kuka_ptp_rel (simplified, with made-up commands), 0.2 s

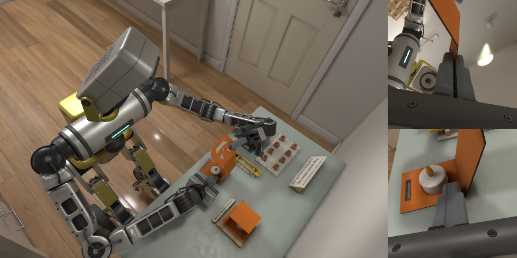R joints 60 13 -72 91 -96 42 -26, 420 175 16, 2 87 -49, 100 -2 0, 0. L joints 33 40 -3 79 -35 102 61, 415 250 172, -22 -96 19, 59 3 80, 2. Torso joints 266. Base. Camera 604 -254 944, -35 48 -80, 75 66 7

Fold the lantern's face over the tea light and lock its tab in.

R: PTP_REL {A1 0.03, A2 0.02, A3 0.01, A4 0.05, A5 -0.02, A6 0.02, A7 0.06}
L: PTP_REL {A1 -0.67, A2 0.30, A3 1.01, A4 1.78, A5 -2.12, A6 2.83, A7 -12.07}
L: GRIP(0.0)
